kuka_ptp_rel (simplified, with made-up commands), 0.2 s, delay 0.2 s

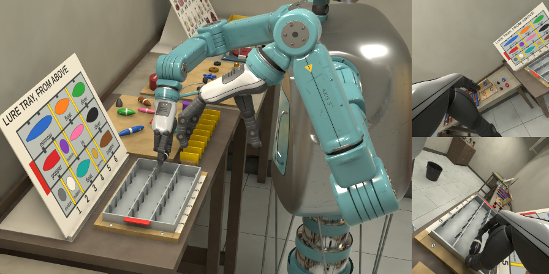R joints 71 40 -78 114 72 -54 -7, 426 -47 71, 1 2 -100, 22 98 2, 35, tips 16 12 124, 15 78 125, 6 45 64. L joints -6 78 77 118 95 -114 18, 309 475 389, 0 0 -100, -100 0 0, 96, tips 15 12 123, 21 -106 124, 4 -106 125. Torso joints 260. Base. Camera 352 1483 900, -2 -89 -45, -100 -1 5

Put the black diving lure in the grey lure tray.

R: PTP_REL {A1 -0.35, A2 -1.17, A3 -0.29, A4 -0.87, A5 -0.88, A6 0.17, A7 0.39}
R: GRIP(19.4)
